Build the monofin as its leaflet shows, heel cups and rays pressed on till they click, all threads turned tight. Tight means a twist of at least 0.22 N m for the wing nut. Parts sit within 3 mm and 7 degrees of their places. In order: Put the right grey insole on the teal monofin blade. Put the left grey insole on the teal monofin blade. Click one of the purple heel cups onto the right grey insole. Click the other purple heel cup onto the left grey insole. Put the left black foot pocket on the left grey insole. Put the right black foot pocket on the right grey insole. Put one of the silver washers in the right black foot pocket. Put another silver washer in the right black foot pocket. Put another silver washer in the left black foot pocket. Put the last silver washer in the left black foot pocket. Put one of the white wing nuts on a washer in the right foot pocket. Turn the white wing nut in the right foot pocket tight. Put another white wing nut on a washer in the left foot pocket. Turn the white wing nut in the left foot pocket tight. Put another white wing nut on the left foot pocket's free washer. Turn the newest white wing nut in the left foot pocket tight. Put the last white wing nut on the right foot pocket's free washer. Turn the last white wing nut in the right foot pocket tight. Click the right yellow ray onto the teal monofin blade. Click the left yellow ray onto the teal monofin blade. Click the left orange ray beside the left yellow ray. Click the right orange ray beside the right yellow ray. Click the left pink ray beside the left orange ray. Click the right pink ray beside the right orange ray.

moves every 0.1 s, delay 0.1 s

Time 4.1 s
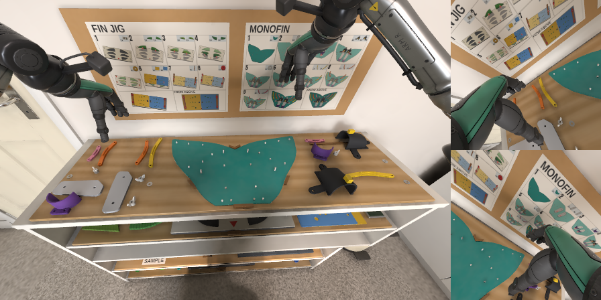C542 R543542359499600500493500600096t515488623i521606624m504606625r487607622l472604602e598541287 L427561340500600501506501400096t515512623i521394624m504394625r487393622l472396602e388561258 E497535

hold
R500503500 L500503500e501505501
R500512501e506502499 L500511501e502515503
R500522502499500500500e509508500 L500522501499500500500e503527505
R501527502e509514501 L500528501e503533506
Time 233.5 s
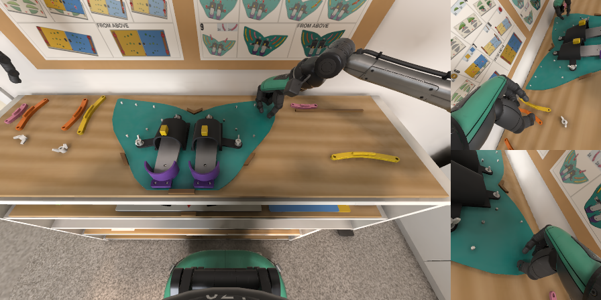C555 R530588346499600500430499571006t516532624i516563625m507544573r490541565l479539558e610539271 L395545318499600501437500422015t515474624i515432626m507457574r491460566l479461560e372525221 E500543

L541505477500491499500
L533508482500493499500e502497481
L523511487500496499500
R500501500 L512509493500498499500
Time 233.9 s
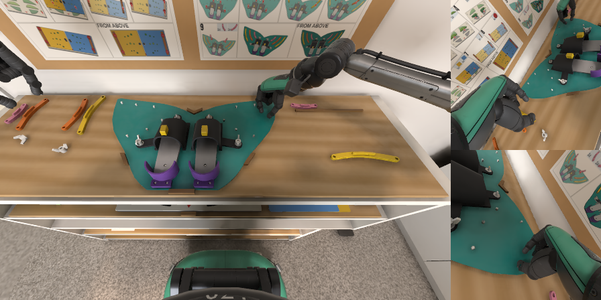C555 R530588346499600500430499571007t516532624i516563625m507544573r490541565l479539558e610539271 L410547309499600501447501415014t515474625i515432626m507457574r491460566l479461560e373523212 E500543

hold
L501501500
hold
hold
L492502501
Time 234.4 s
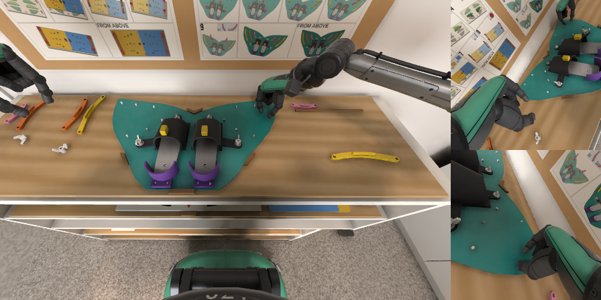C555 R530588346499600500430499571007t516532624i516563625m507544573r490541565l479539558e610539271 L412549308500600501448501415014t515473625i515432626m507457574r491460566l479461560e373522211 E500543

L482506503501500499500
L469511505503499498500
L459515506504499498500
L453517506504499498500
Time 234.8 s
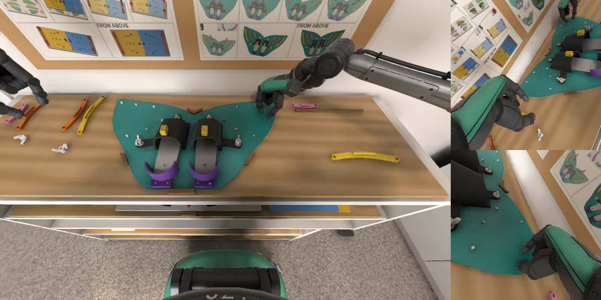C555 R530588346499600500430499571007t516532624i516563625m507544573r490541565l479539558e610539271 L403552309502600504448504414014t515473625i515432626m507457574r491460566l479461560e374522207 E500543

L451517507505499498500
L451517507505499498500
L451517506505498498500
L452517507504498497500
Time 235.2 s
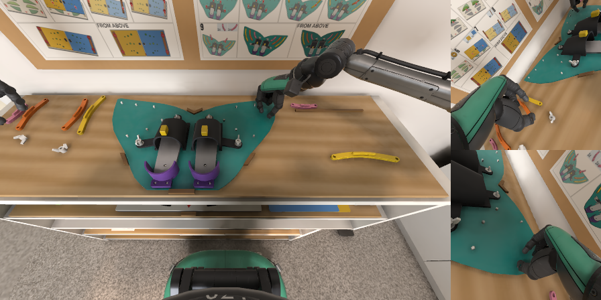C555 R530588346499600500430499571007t516532624i516563625m507544573r490541565l479539558e610539271 L384559312505599510450511414014t515473625i515432626m507457574r491460566l479461560e374522206 E500543

L452518507504499497500
L454521507504499498500
L456524506505499498500
L462529505504499499500
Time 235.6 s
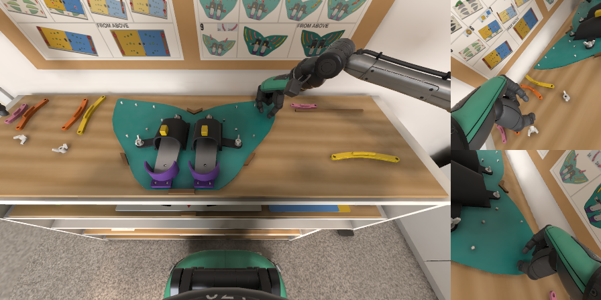C555 R530588346499600500430499571007t516532624i516563625m507544573r490541565l479539558e610539271 L364567315509598516452518414014t515473625i515432626m507457574r491460566l479461560e373525211 E500543

L470533504503499499500
L481532503502499500500
L490526501
L497516500
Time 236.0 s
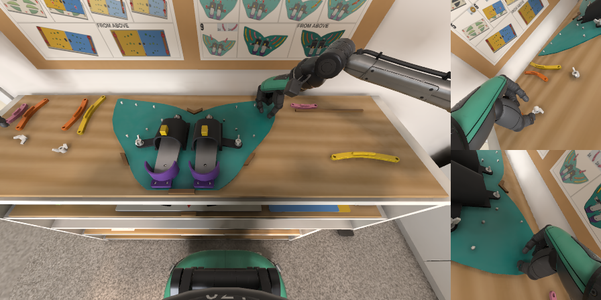C555 R530588346499600500430499571007t516531624i516563625m507544573r490541565l479539558e610539271 L353580317511597520453523415014t515473625i515432626m507457574r491460566l479461560e372527215 E500543

L500507500500500500500
hold
hold
L501504500500502500500
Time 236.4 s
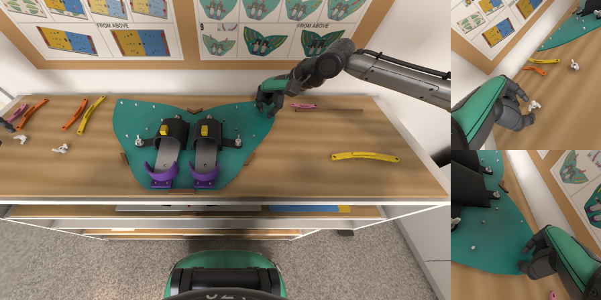C555 R530588346499600500430499571007t516532624i516563625m507544573r490541565l479539558e610539271 L353583317511597520453523415014t515473625i515432626m507457574r491460566l479461560e372528216 E500543

L501507500501503500500
L501509500
L500507500500501500500
L500505500
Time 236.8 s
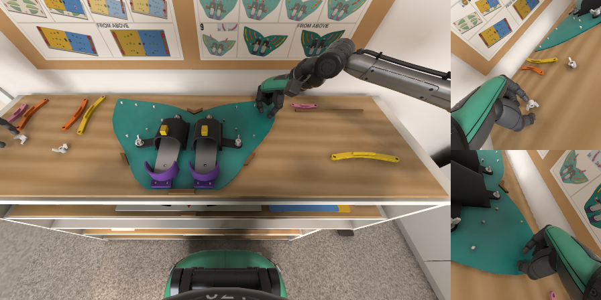C555 R530588346499600500430499571007t516532624i516563625m507544573r490541565l479539558e610539271 L353586317511597521451523416014t515473625i515432626m507457574r491460566l479461560e372528217 E500543

L500503500
hold
hold
hold
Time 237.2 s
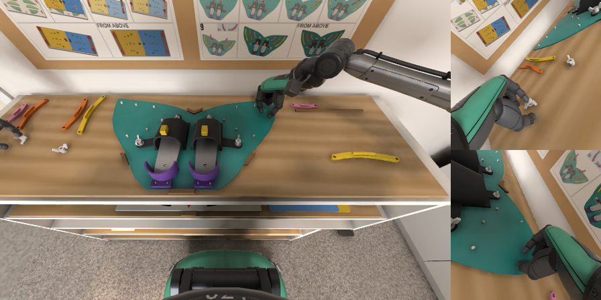C555 R530588346499600500430499571007t516532624i516563625m507544573r490541565l479539558e610539271 L353587317511597520450523416014t515473625i515432626m507457574r491460566l479461560e372528217 E500543

L500501500
L501502501
hold
L500501500
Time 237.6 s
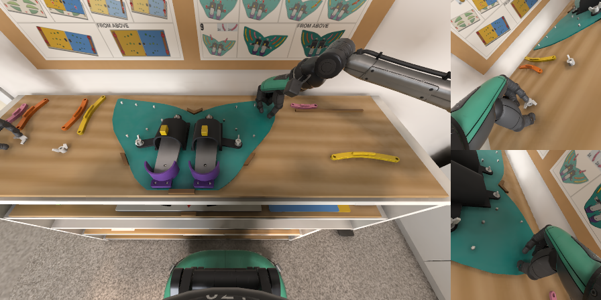C555 R530588346499600500430499571007t516532624i516563625m507544573r490541565l479539558e610539271 L353587317511597520450523416014t515473625i515432626m507457574r491460566l479461560e372528218 E500543

hold
Li499501500
hold
L500501501i499502499
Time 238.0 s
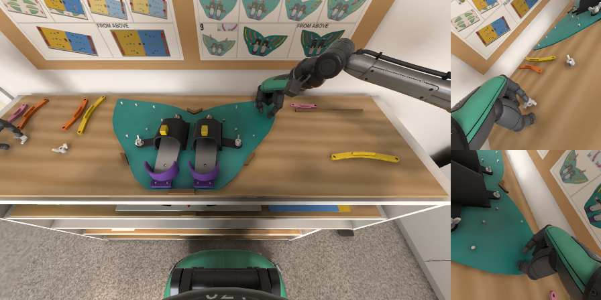C555 R530588346499600500430499571007t516532624i516563625m507544573r490541565l479539558e610539271 L353587317511597520450523416014t515473625i515432626m507457574r491460566l479461560e372528218 E500543

L501502503
L502503504
L502502504
L502502504
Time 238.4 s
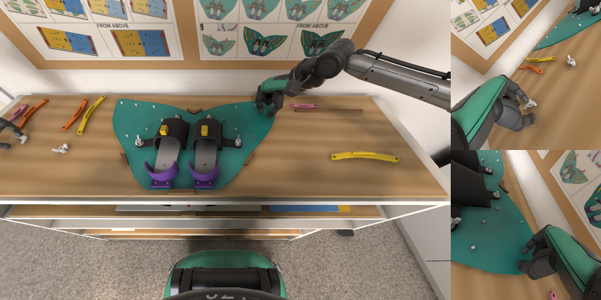C555 R530588346499600500430499571007t516532624i516563625m507544573r490541565l479539558e610539271 L354587318511597521450524417013t515473625i515433625m507457574r491460566l479461560e372529218 E500543

R500501500 L501502504
L501502503i500501500
L502502503
L502501503
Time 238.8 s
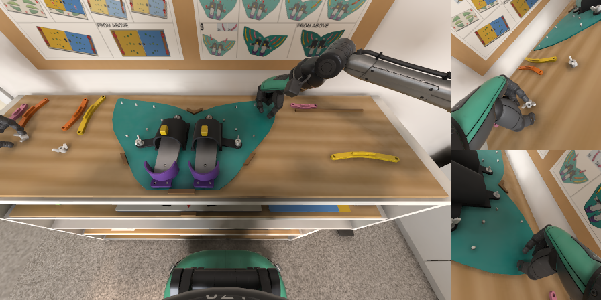C555 R530588346499600500430499571007t516532624i516563625m507544573r490541565l479539558e610539271 L355588319511597520450523416013t515474625i515433625m507457574r491460566l479461560e372529219 E500543

L502501503
L502501504
L502501504i500500501
L502500504
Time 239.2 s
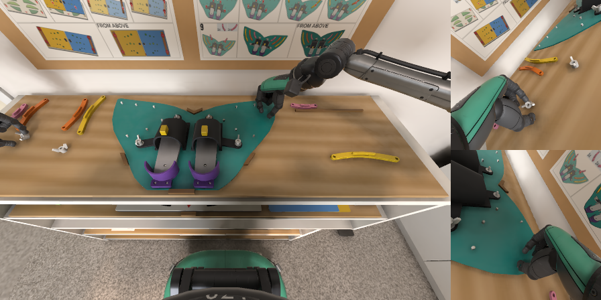C555 R530588346499600500430499571007t516532624i516563625m507544573r490541565l479539558e610539271 L355588321511597520450523416014t515474625i515433625m507457574r491460566l479461560e372529220 E500543

L503498505i500499501
L503495505i500499500
L502490504
L501489502
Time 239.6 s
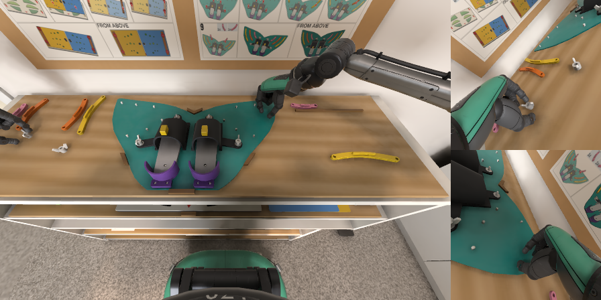C555 R530588346499600500430499571007t516532624i516563625m507544573r490541565l479539558e610539271 L356587322511597520450523416014t515474625i515432626m507457574r491460566l479461560e372529221 E500543

hold
L500498500
hold
hold
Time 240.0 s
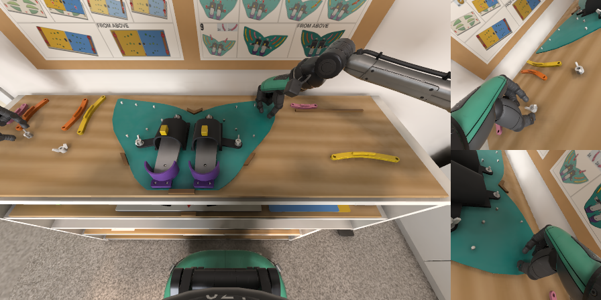C555 R530588346499600500430499571007t516532624i516563625m507544573r490541565l479539558e610539271 L357584323511597520450523416014t515474625i515432626m507457574r491460566l479461560e372529220 E500543

L501495501498503501500t500501500i500498500
L501492502496506502500
L501492503494511504500
L502494503492514506500
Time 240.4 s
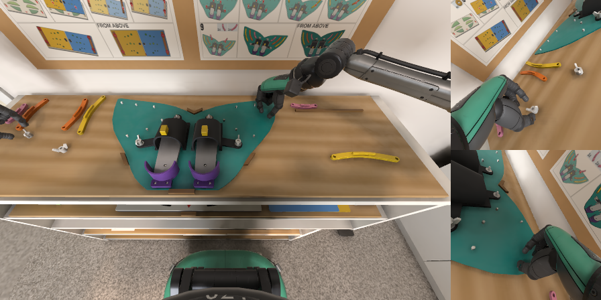C555 R530588346499600500430499571007t516532624i516563625m507544573r490541565l479539558e610539271 L357582323510598516445519419016t515474625i515431626m507457574r491460566l479461560e372530224 E500543

L503497504491516507500
L503499504492516507500
L503502504494513506500
L502504502496509505500
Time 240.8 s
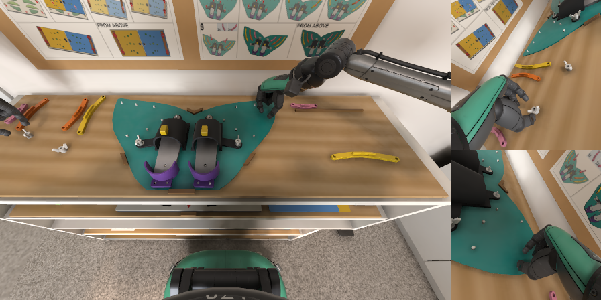C555 R530588346499600500430499571007t516532624i516563625m507544573r490541565l479539558e610539271 L357582324503600504427505431016t515475625i515430626m507457574r491460566l479461560e373532235 E500543

L501503501
L500501500499501501500
hold
hold
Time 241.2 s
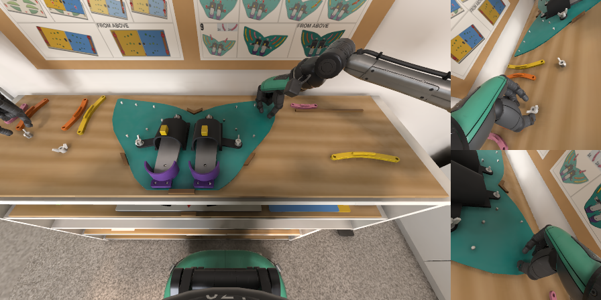C555 R530588346499600500430499571007t516532624i516563625m507544573r490541565l479539558e610539271 L358583324500600501424501435016t515475625i515430626m507457574r491460566l479461560e373532236 E500543

hold
L500502501
L500505501
L499506500
